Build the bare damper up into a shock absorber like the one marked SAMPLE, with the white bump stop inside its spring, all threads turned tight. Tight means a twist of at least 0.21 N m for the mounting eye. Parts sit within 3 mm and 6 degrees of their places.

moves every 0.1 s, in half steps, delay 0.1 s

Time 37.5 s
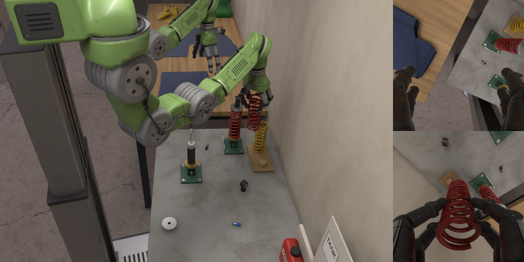C539 R550676508512598514420501560034t519476645i518526646m482522645r482478645e495632444 L508671583500600500548500412126t518574647i518426647m482426647r482574647e457626527

R369474477498508504500i502460480m502466484r502534483
R371472477498506504500i502460479m502466484r502534483
R372472476498506504500i502460479m502466484r502534483
R374472476499508502500i502460479m502466484r502534483 L499496497
R377476478499508502500i502460480m502466484r502534483
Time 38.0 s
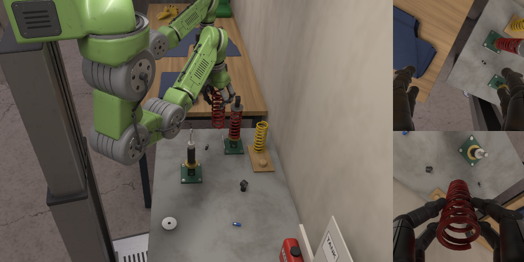C539 R515669502512598514424500565034t519476645i518526646m482522645r482478645e474637432 L508671583500600500548500412126t518574647i518426647m482426647r482574647e457626527

R388482478498506504500i502460480m502466484r502534483
R420498485497506503500i502460480m502466484r502534483
R454512490i502460480m503467484r503534483
R481512494499502502500i502460479m503467484r503534483
Rt498526489i503460479m503467484r503534483
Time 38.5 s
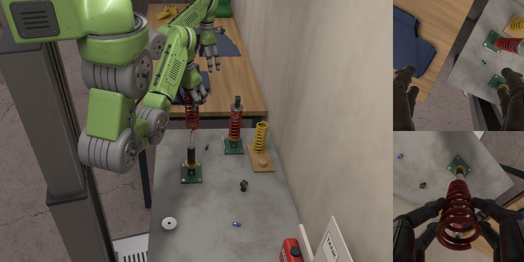C539 R494668499513598512428501569034t519476645i518526646m482522645r482478645e464636423 L508671583500600500548500412126t518574647i518426647m482426647r482574647e457626527

Ri503460479m503467484r503534483
Ri503460479m503467484r503534483
Ri503460479m503466484r503534483
Ri503460479m503466484r503534483
Ri503460479m503466484r503534483
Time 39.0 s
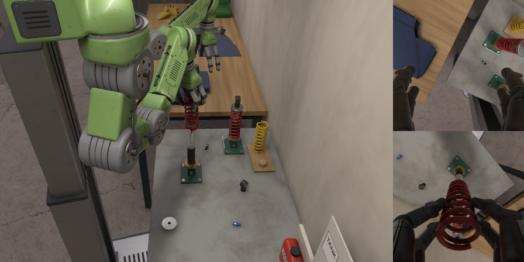C539 R494669499512598512428500569034t519476645i518526646m482522645r482478645e464636423 L508671583500600500548500412126t518574647i518426647m482426647r482574647e457626527

R497498497i503460479m503466484r503534483
Ri503460479m503467484r503534483
Ri503460479m503467484r503534483
Ri503460479m503467484r503534483
Ri503460479m503467484r503534483
R496506498i503460479m503467484r503534483
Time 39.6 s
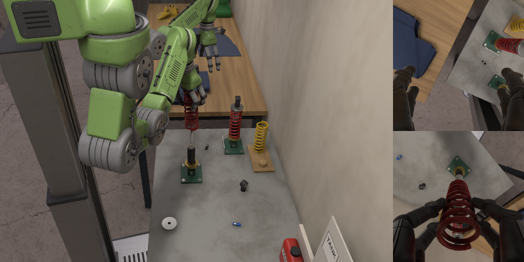C539 R493669499512598512428500569034t519476645i518526646m482522645r482478645e464636423 L508671583500600500548500412126t518574647i518426647m482426647r482574647e457626527

R495522502i503460479m503467484r503534483
R495544502i503460479m503467484r503534483
R496564498i503460479m503467484r503534483
R497574497i503460479m503467484r503534483
R497570497i503460479m503467484r503534483
